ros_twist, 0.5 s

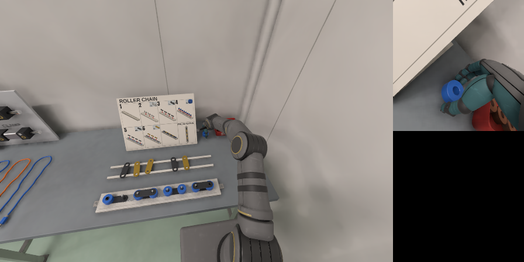R 685 -3 17, 0 0 -100, 100 1 0, 52, tips 13 7 105, 18 72 105, 3 71 106. Base. Head -8 43. Camera 22 147 670, 72 -10 -68, -14 -99 0

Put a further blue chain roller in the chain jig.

twist: {linear: {x: 0.000, y: 0.000, z: 0.000}, angular: {x: 0.00, y: 0.00, z: 0.00}}
gripper: {position: 0.037}
thumb: {thumb_x: 0.000, thumb_y: 0.014, thumb_z: 0.000}
index: {index_x: 0.000, index_y: -0.018, index_z: 0.000}
middle: {middle_x: 0.000, middle_y: -0.020, middle_z: 0.000}
cmd_vel: {linear: {x: 0.000, y: 0.000}, angular: {z: 0.000}}
head: {pan: 0.00, tilt: 0.00}
